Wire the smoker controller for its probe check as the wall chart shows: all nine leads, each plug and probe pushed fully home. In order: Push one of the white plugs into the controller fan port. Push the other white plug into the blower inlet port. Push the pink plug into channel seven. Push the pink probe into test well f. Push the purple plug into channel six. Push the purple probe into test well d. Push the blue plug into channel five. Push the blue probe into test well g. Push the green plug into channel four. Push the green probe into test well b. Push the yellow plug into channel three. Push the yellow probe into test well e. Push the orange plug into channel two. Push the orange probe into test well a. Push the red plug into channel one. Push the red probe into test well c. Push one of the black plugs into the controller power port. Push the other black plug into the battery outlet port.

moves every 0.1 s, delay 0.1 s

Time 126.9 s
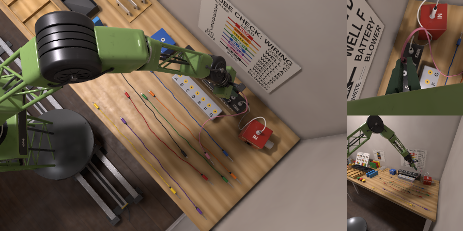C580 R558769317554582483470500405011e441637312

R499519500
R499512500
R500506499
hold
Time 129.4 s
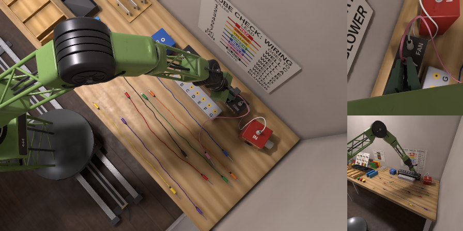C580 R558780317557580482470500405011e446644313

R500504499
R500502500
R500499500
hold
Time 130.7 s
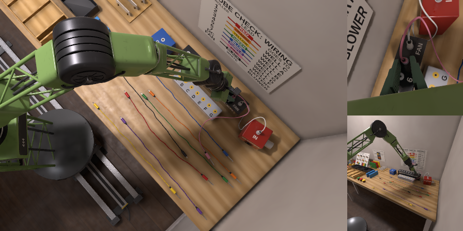C580 R557778317556581483470500405024e445642313

R484472505
R481467506
R481467506
R484473504500498501500
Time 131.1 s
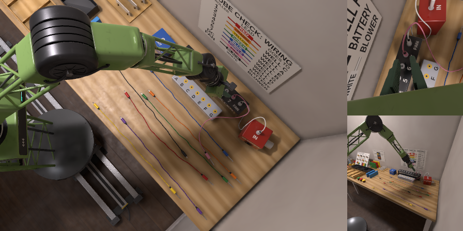C580 R550765320556581483470500405024e436631313

R488480501501497502510
R492490496501495504500
R495495494501492505500
R496498494501492506500
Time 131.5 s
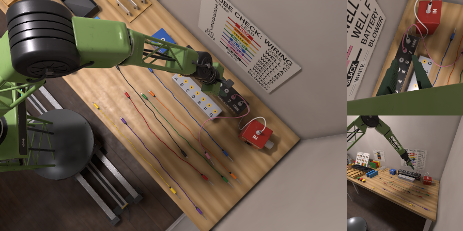C580 R546759319553584488478500402034e432625310

R497500493501492506500
R498501493501492505500
R498501493501492505500
R497500493500491506500
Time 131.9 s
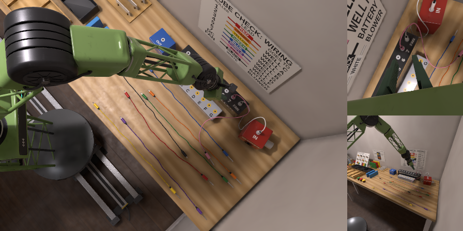C580 R545759316547588495489500401034e432624305

R497501492500490506500
R497500491500490507500
R497500490500489508500
R496501488500486509500
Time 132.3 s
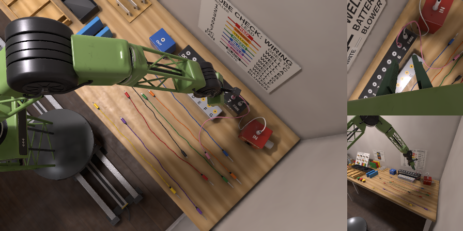C580 R543759312538592502505500400034e433624300

R495501486499482511500
R494501482497478514500
R492501477495474516500
R491500474492471517500
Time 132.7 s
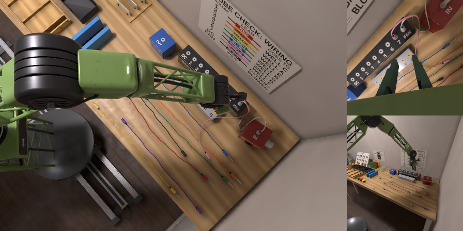C580 R540759304518598507536500407034e437628293

R491500472490469518500
R491501471487468517500
R491501469485468516500
R490500470483468514500
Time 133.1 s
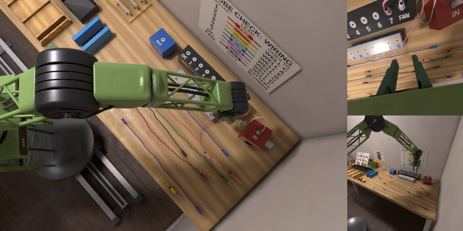C580 R536759292493599492575500433034e443636291

R492500470481467512500
R492499470480467509500
R492500469479468507500
R493500469478468504500
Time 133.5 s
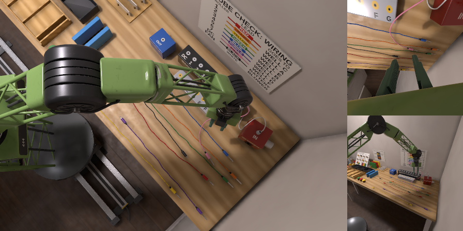C580 R532759279490592461597500476034e443637295

R494502471478469501500
R495507475481472499500
R496512478483476498500
R496516481485478497500
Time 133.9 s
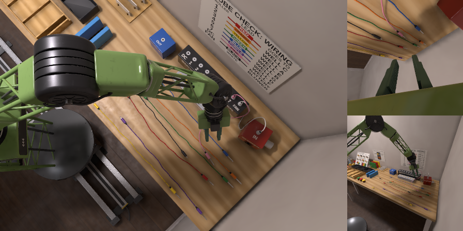C580 R530762267511577437599500517034e441633298

R497519484487480496500
R497520485489481495500
R497524487490483495500
R497529488491485496500
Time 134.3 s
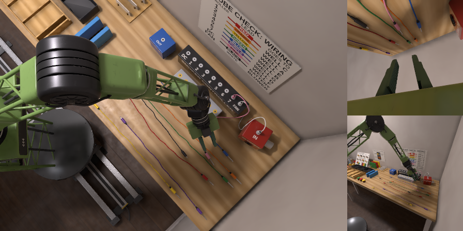C580 R528771260534564431590500543034e442636298

R498533491493487496500
R499533495496492497500
R499528498
R500522500
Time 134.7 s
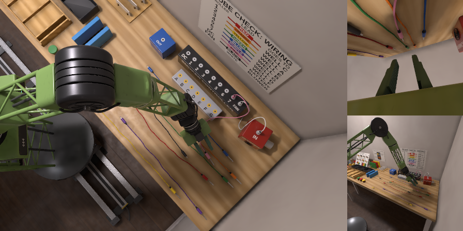C580 R528785258545558431584500554034e449645296

R500515500
R499508500
R500504500500499500500
R500501500
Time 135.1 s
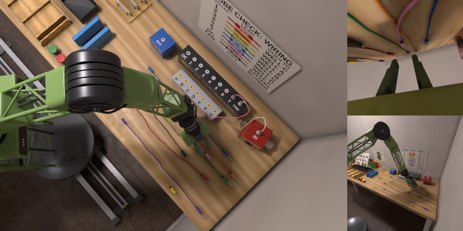C580 R528789257545558432584500555034e451648297

hold
hold
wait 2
R501501499500500500488
R503504497
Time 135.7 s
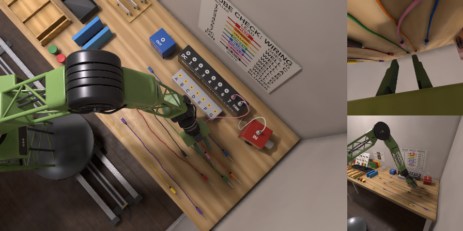C580 R528789257545558432584500555031e451648296

R506510493500501500500
R507516490
R506519491499501500500
R504518494
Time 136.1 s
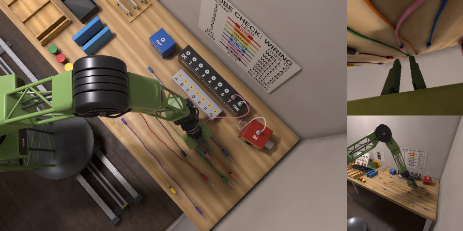C580 R530795254544557431584500554022e454654294

R502514497
R500510498
R500507500
R500503501500500500478
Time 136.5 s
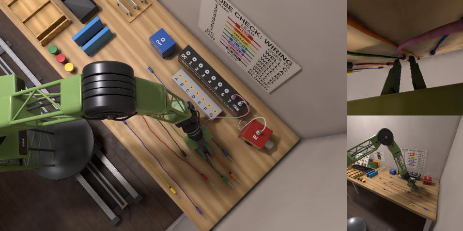C580 R531800253544557431584500554022e456659294

R501501500
R501501499
hold
hold
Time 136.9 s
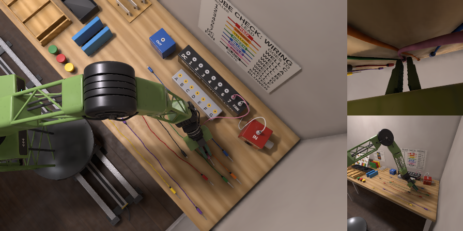C580 R531801253544557431584500554011e457659294

hold
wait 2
R500497500
R500492500
R501481500
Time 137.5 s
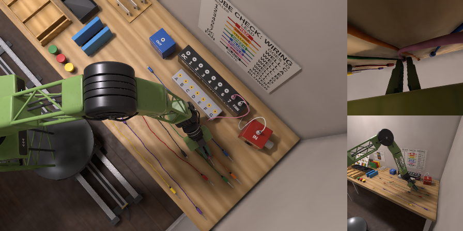C580 R531800253544557431584500554011e456658294

R502471502502501501500
R504464506505505503500
R508463511507508505500
R512468515509510505500
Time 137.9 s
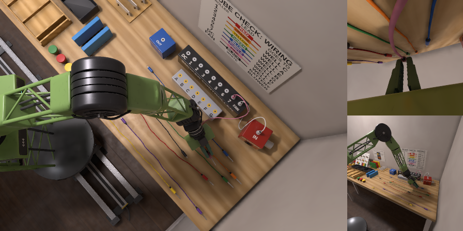C580 R533787255539561431587500550011e450646294

R513474516511511505500
R514477516512512505500
R514478518513512505500
R515479519514512505500
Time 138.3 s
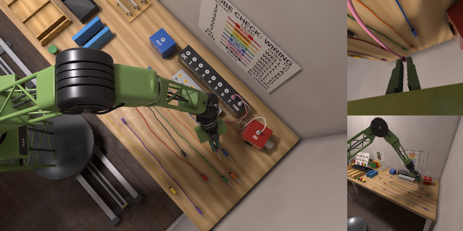C580 R538775262523574437594500534011e447642295

R516480520515513504500
R517481522517515503500
R518482524518516503500
R519487528522519502500
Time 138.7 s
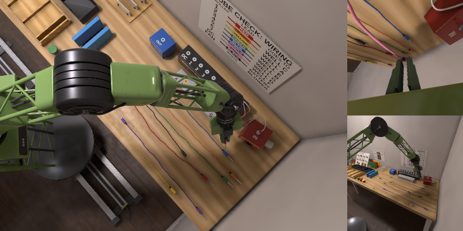C580 R545766271507588453599499514010e448643294

R519494533525522501500
R514498535527523498500
R508500537528524496500
R499500537529525493500
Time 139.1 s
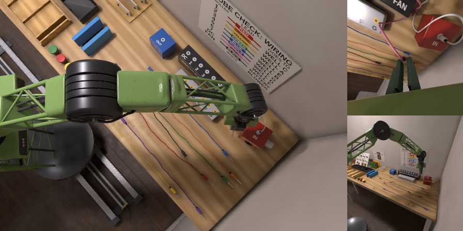C580 R552764285498599487598499482010e451647289

R491501537528525491500
R482500532524523490500
R477499526519519490500
R475500522516516491500
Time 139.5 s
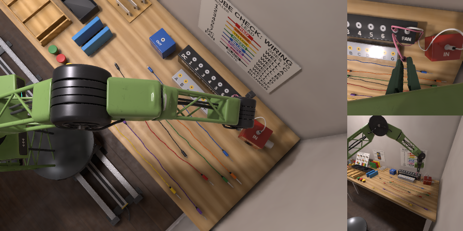C580 R548763301514596523586499449010e443635285

R476500517513513492500
R478500513510511493500
R480501512508510494500
R482502512507509495500
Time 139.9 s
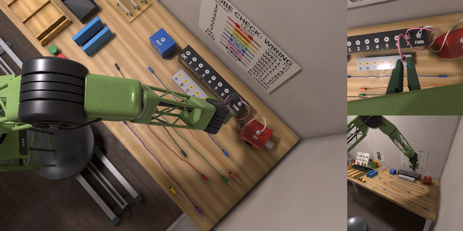C580 R539763308531588535575500434010e436626285

R484503510506507495500
R486507507505506495500
R491515504503504497500
R495522502
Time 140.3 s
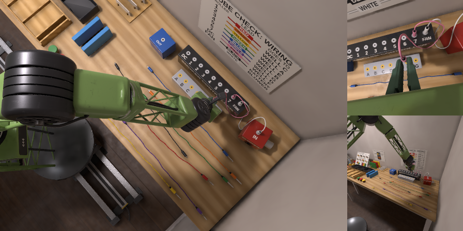C580 R533765312541583538568500427010e434624286

R498527501
R500526501
R501521500
R500515500
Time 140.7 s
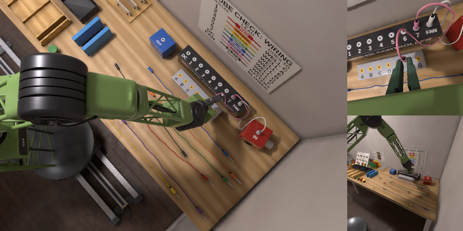C580 R532776312542583538568500426010e439630287

R500508500
R500503500
hold
hold
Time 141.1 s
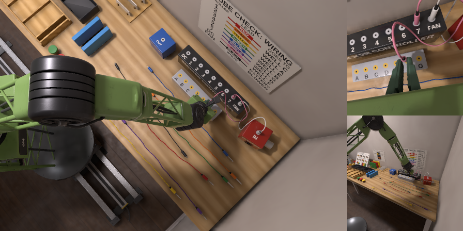C580 R532779312542582538568500426010e440632287

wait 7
R500500500501500499500
hold
R499501500501501499500
hold
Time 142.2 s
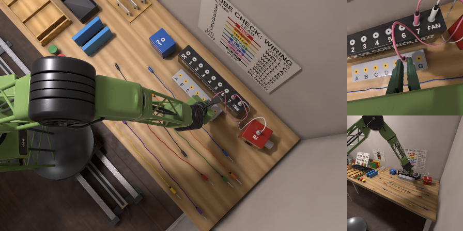C580 R532779312543582539568500426010e440632286

R500503500501500499500
R500505500
R500509500
R500511500
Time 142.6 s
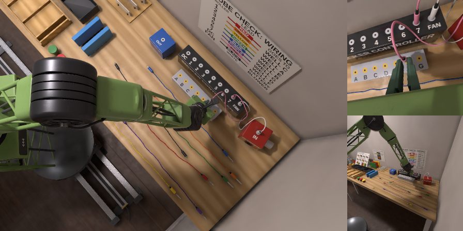C580 R532781312544581540567500426010e441634286

R500513500
R500514500
R500515500
R500517500
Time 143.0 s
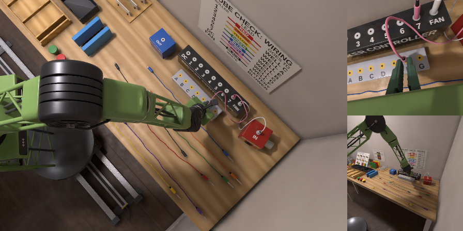C580 R532786312544580540567500426010e444637286

R499517500
R500517501
R500511500
hold
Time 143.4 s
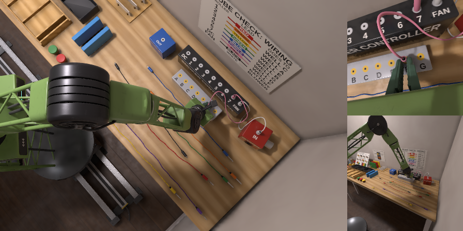C580 R532790312545580540567500426011e446640286

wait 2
R499506500
R499504500
R499501500
R499499500
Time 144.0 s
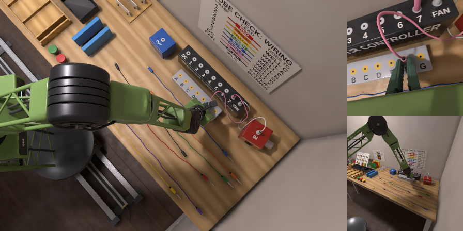C580 R532790312544580540567500426011e446639286

hold
hold
R500499500500500500513
hold
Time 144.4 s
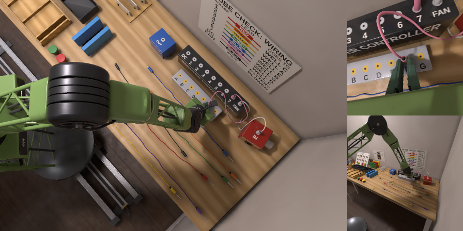C580 R532790312544581539567500426013e445639286

hold
hold
R499498500
R498495498
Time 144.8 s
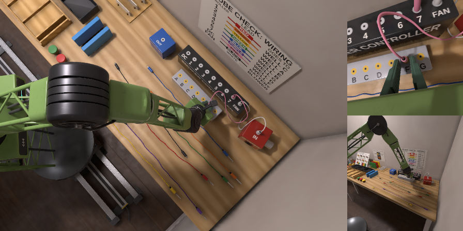C580 R532789312544581540567500426024e445639286

R494487495
R490477491
R487468487
R485463486
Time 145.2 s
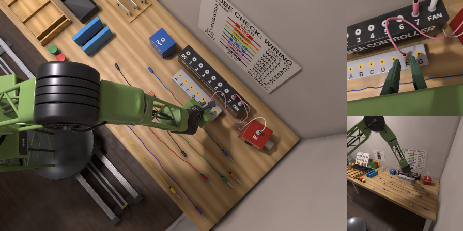C580 R528780309544581540567500426024e439631283

R484462487499501501500
R483463490498502502500
R483472492497504504510
R483485494496507506500
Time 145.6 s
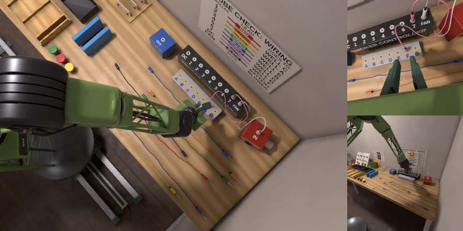C580 R521765304543583536565500424026e428618282

R482495497495509508500
R482499498494509508500
R484500498494509507500
R485501498495508507500
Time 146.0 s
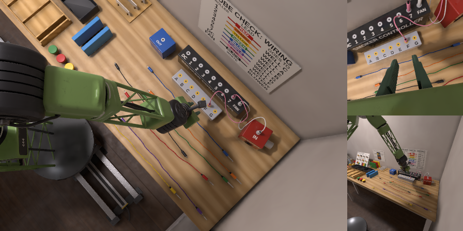C580 R513763303538589524554500416034e423612286

R486501498496507507500
R487501499497507506500
R487501499497507506500
R487500498497507506500
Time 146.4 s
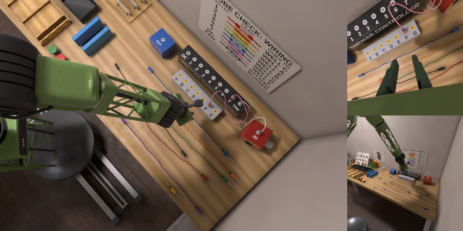C580 R507764302531594516545500411034e421610289

R485500498497508507500
R483501498497509508500
R481501498496510510500
R476501497496513512500
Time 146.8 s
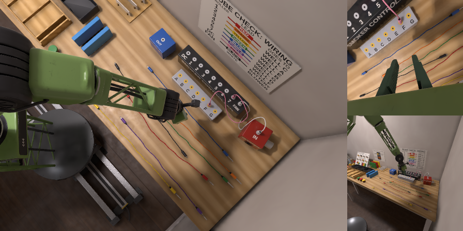C580 R500764301521597508533501406034e419609292

R470500496496516515500
R463500495496519519500
R457501495497522523500
R451501496499525526500
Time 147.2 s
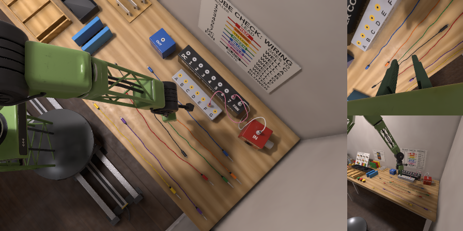C580 R485764299496600500505501400034e418608293

R448500496502527528500
R447500496505528528500
R447501496508527527500
R448503497511527526500
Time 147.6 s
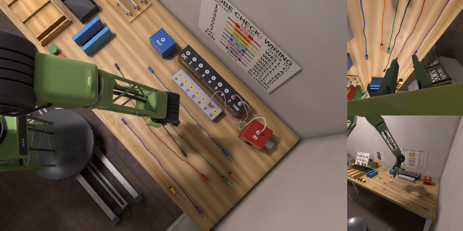C580 R462764298461591515465501406034e422611286

R449507498513527525500
R451517498515526524500
R456527498516524520500
R466533498514520515500
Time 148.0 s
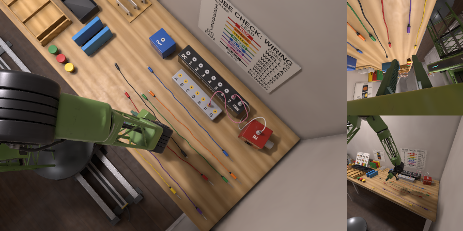C580 R441771297446568549433500426034e431622270

R477535499510514510500
R488534500505507505500
R495529500502503502500
R499521500501501500500
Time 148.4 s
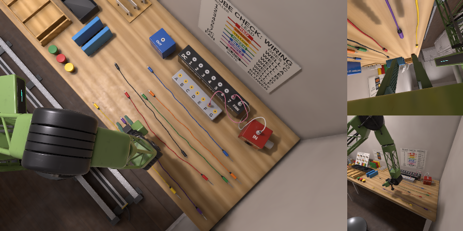C580 R434785296447558562424500435034e442636261

R500515500
R500509500
hold
R501501500
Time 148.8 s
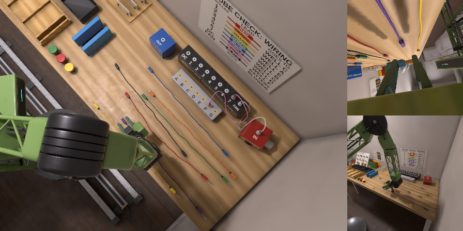C580 R434789296447557563424500436034e444640260

hold
hold
hold
hold
R498502501500500500488
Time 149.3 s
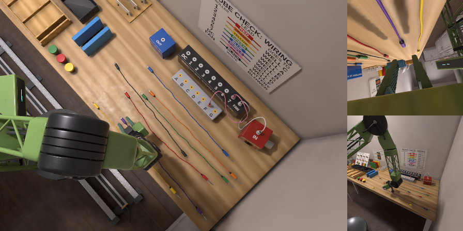C580 R435790296448558563424501436034e444640260

R497505503
R495512506
R493517507
R494519505500500501500
